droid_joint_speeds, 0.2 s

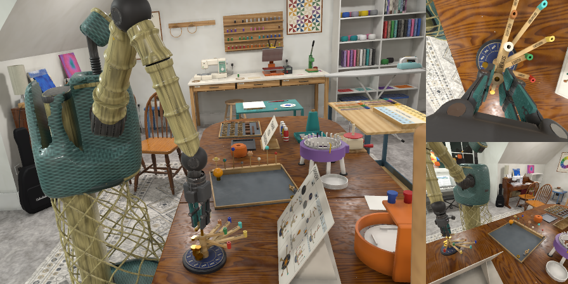R joints 165 36 -50 132 -42 -14 -62, 332 -613 924, 0 0 -100, 71 -70 0, 21. Torso joints 678. Base. Camera 132 -1646 1560, 24 92 -32, 96 -27 -8

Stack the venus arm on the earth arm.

[-0.14, 0.04, 0.04, -0.02, -0.02, 0.11, 0.03, 1.00, 0.000, 0.000, 0.000, 0.00]
